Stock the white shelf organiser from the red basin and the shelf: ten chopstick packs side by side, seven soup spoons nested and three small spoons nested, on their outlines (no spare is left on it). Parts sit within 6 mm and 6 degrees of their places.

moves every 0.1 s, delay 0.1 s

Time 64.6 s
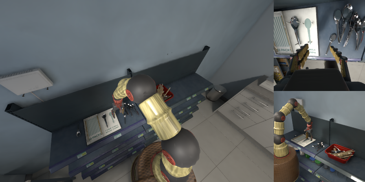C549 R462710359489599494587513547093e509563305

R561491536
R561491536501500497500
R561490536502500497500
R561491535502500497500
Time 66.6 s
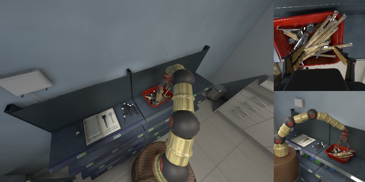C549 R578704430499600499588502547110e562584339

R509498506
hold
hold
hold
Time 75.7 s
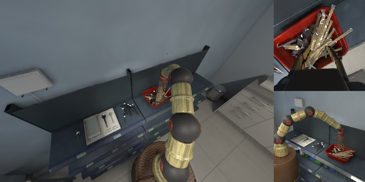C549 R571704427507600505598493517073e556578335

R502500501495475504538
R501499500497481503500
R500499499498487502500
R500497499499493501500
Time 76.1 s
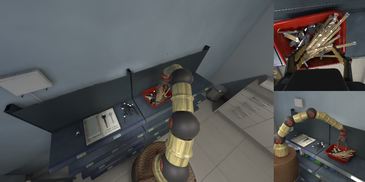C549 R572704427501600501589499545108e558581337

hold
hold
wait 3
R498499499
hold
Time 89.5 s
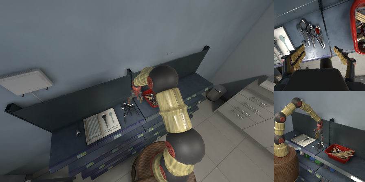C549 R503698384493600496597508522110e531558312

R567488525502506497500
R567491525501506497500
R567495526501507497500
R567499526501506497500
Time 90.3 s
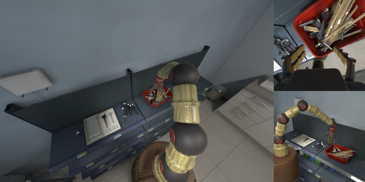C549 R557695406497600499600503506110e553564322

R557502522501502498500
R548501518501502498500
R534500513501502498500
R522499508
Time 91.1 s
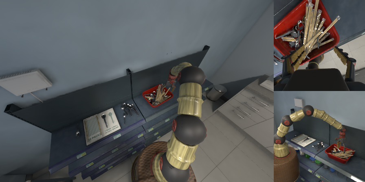C549 R584696417499600500600501502110e563572329

hold
hold
R498498499
R497498498
hold
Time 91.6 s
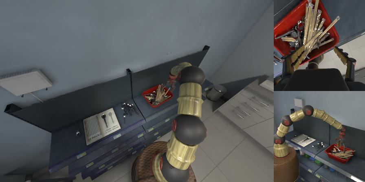C549 R584696417500600500600500502110e563572329

hold
hold
hold
R498500500501505499460
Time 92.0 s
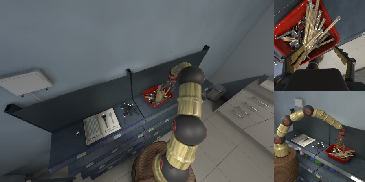C549 R583696417500600500600500502110e563572329

R496501502501511498460
R493502503502517497460
R491502505503522496500
R490503506504525495500
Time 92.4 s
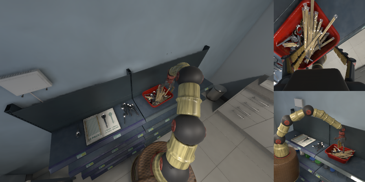C549 R581697419504600503598497479109e561572329

R490504506504527495460
R491505506504528495460
R492505505504528495460
R494505504504525496460
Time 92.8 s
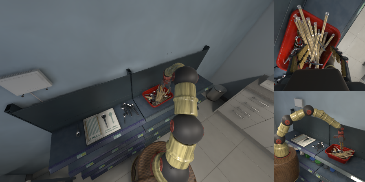C549 R578700422513599504581492442078e557574331

R495505503503522496460
R496507503502515497460
R496511503501507498460
R498514502501502500500
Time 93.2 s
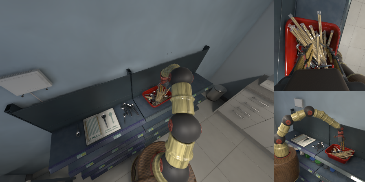C549 R577704424518598504566491425042e555577334

R500513501
R501507499
R500501498500500500500
hold
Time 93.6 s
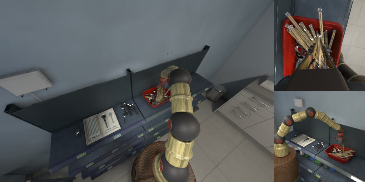C549 R577708424518598504565491425020e555579335

hold
hold
hold
R501501499502499501500
R502505498504499503500
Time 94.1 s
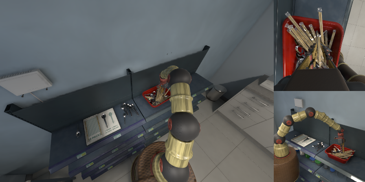C549 R577708424518598504565491425020e555579335

R503508498506499505500
R503509499506499506500
R503512499504499504500
R502514500
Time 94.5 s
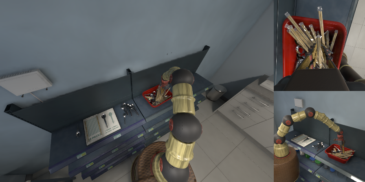C549 R578712425511599512567501426020e558580334

R501513501
R500509500
R500503499
hold
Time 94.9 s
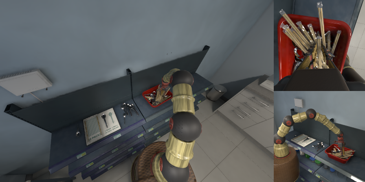C549 R579718425510599512567502426020e559582335

hold
R499498498500500500480
R499498499
hold
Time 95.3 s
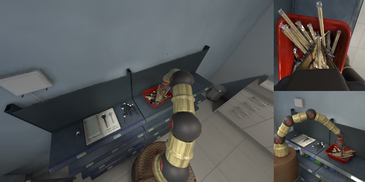C549 R579718425510599512567502426020e559583336

hold
hold
hold
hold
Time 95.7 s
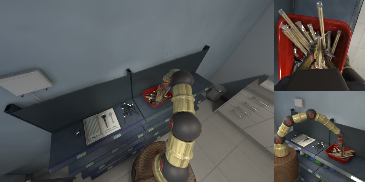C549 R579718425510599512567502426012e559582336

hold
hold
hold
R503492501502500497500
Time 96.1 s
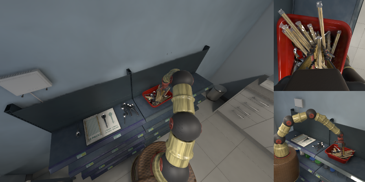C549 R579718425510599512567502426012e559583336

R507486505504500496500
R514485512504500497500
R520488517
R523490520
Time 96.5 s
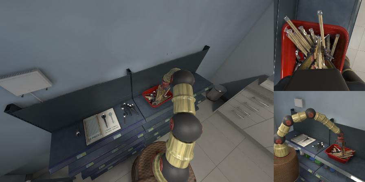C549 R584714429514598516567503426012e561582336

R522488520499500500500
R514479512497500502500
R503469503495499505500
R489463496491495508500
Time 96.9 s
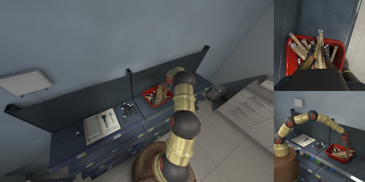C549 R590708435512598513567502426012e563584337

R476467491487490510500
R461479490490480507500
R449490489495471503500
R441496486499467501500
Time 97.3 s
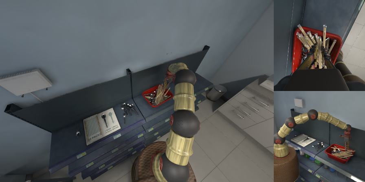C549 R579697433500600500581500441012e559581338

R439496485500467500500
R439497485500467500500
R440497486499467500500
R441498486499467501500
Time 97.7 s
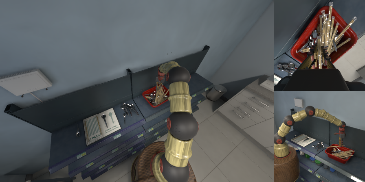C549 R555696428501600500599499486012e548575335

R441498487499468501500
R445498487500470500500
R451497488500473500500
R464497491500479501500
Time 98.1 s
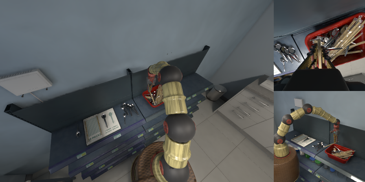C549 R531696422501600500595499531012e537572331

R476498493499486501500
R489498497500493501500
R498498499
hold
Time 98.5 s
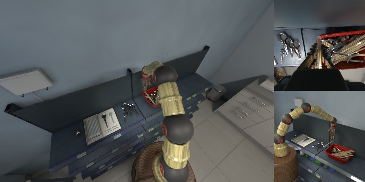C549 R522696421501600500588499548012e535572331

hold
hold
hold
R501498499
R502498499
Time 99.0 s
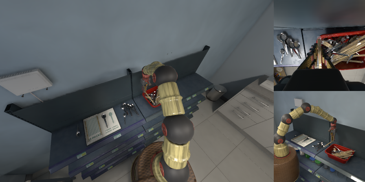C549 R522696421500600500588500547012e535572331

hold
hold
hold
R492499494
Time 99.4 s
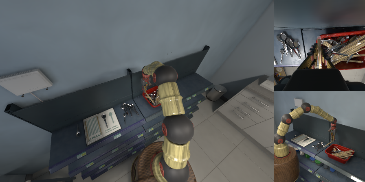C549 R522696421500600500588500547012e535572330

R482501489
R469503482
R459504477499500500500
R449506472
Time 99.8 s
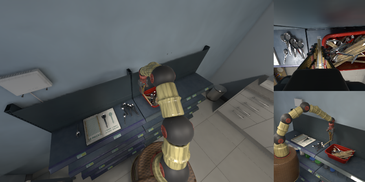C549 R511697414501600500588500547012e529570328

R443506469
R440507467
R440506467
R441507468
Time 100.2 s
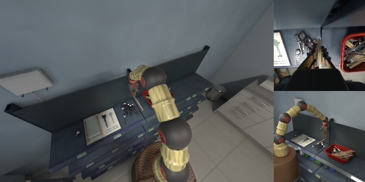C549 R486701402501600500588499547012e517569322

R442506468
R442507468
R441507468
R441507468
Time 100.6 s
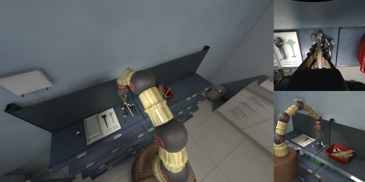C549 R461704388501600500588499547012e505571317

R441506468
R441506468
R442506468
R442506468
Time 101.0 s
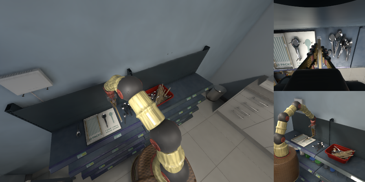C549 R436708375501600500588499547012e492575313

R441506468
R441507468
R441507468
R441506468
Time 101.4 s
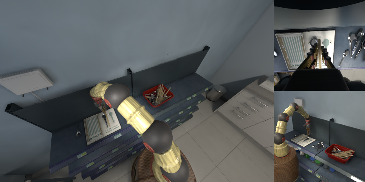C549 R411711362501600500588499547012e478582307

R442506468
R442506468
R444507469
R450506472
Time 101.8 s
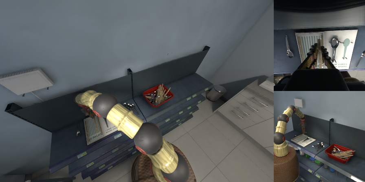C549 R387715349502600499588499547012e465593302

R458507477499500502500
R472510484
R484513490
R493515495
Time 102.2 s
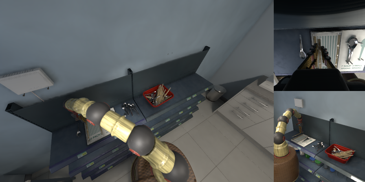C549 R374720342501600498588500547012e458603299

R498514497
R501509498
R501501499
hold
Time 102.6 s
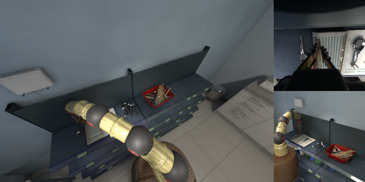C549 R372725341500600498588501547012e456606299

hold
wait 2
R502498500
R503498500
hold
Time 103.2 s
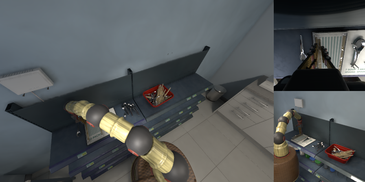C549 R372724342500600498588501547012e456606299

hold
hold
R502498499500500502500
R503499500498500505500
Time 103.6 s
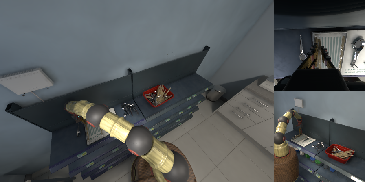C549 R373725342499600498588501547012e457605299

R504500501496500508500
R505502501495500510500
R505503501495500510500
R504504500496500509500
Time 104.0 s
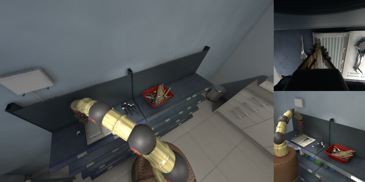C549 R373726342487599492587515547012e461602302

R503508500497500506500
R502513499
R501512499
R501508499501500500510
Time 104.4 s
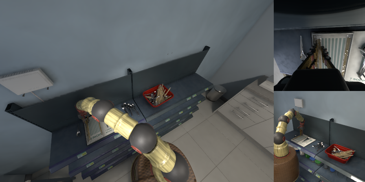C549 R374731342482598489586521546012e462604304

R502502499501500500508
hold
R502497499
hold
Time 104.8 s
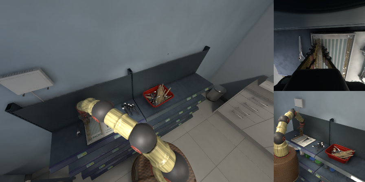C549 R374732343482598490586521546020e462604304

hold
hold
R500498498
R499498497
R498497497
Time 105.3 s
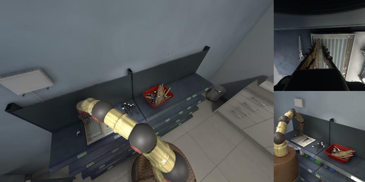C549 R373733342482598490586521546020e461605304

R498496497
R499490498
R500484498
R501480499
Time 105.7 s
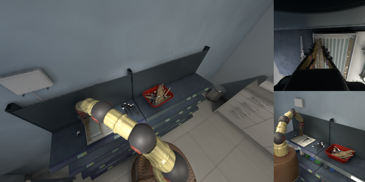C549 R372730342482598490586521546020e461603303

R502481499
R502489499
R501494499
hold
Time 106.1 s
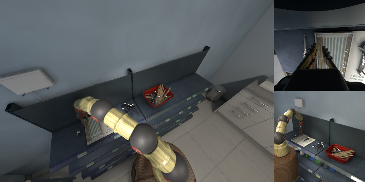C549 R372725342482598490586521546020e462600303

hold
R504488500
R508478502500500500540
R521472508500500500540
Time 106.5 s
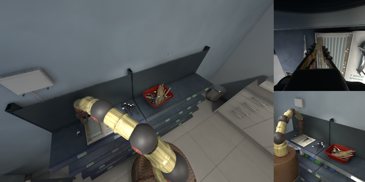C549 R373722342482598490586521546020e464597302

R537476514500500499540
R551480522501500499540
R559485526501500498540
R563488527501500497540
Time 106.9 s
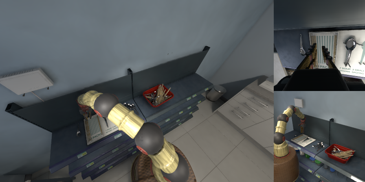C549 R389714349483598491586520546020e475585305

R563488527501500497540
R563487527501500497540
R564487527501500497540
R564487528501500497540
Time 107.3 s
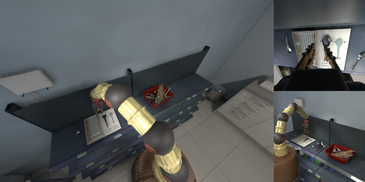C549 R414709361485599492587517546044e488576309

R564487528501500497540
R563487527501500497540
R563487527501500497540
R564487528501500497540
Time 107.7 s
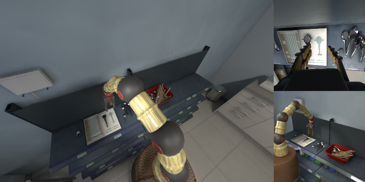C549 R439705372488599494587514547073e501569312

R564487528501500497533
R564487528501500497500
R564487528502500497500
R564487528
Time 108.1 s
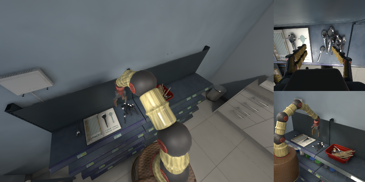C549 R465700384491599495588511547107e513565315

R564488527501500497500
R564487528501500497500
R563487528502500497500
R564487528
